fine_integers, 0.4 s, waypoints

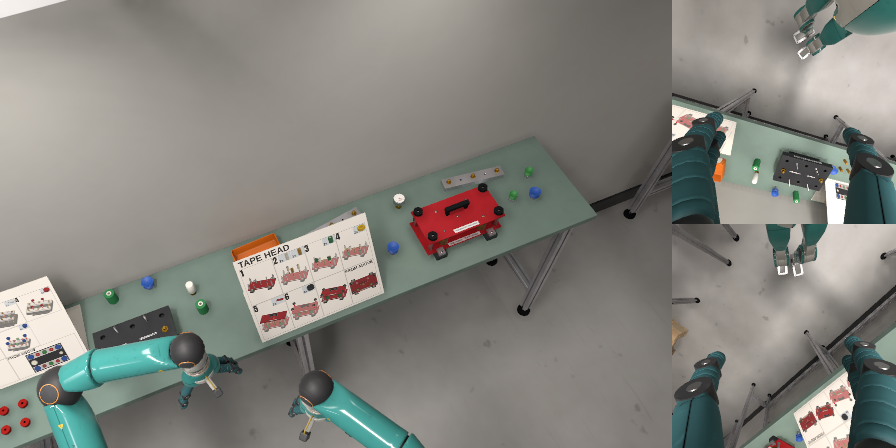R 368 -124 1190, 0 0 -100, 11 99 1, 126, tips 0 -75 146, 12 74 147, -12 74 147. L 371 159 1208, 1 1 -100, -81 59 0, 126, tips 0 75 145, 12 -74 147, -12 -74 147. Base. Camera 3 -319 2639, 52 18 -83, 28 -96 -4
36760,-12360,119018,1694,31363,79,12610,0,-7498,14554,1151,7376,14669,-1152,7375,14669,37105,15948,120763,-14194,27846,54,12610,0,7512,14545,1152,-7407,14654,-1151,-7407,14654,0,0,0

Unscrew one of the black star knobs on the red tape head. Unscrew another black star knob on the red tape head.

36778,-12330,119016,1664,31373,110,12610,0,-7487,14560,1151,7360,14675,-1152,7360,14675,37126,15979,120754,-14196,27849,61,12610,0,7512,14545,1152,-7407,14654,-1151,-7407,14654,3378,-4469,355
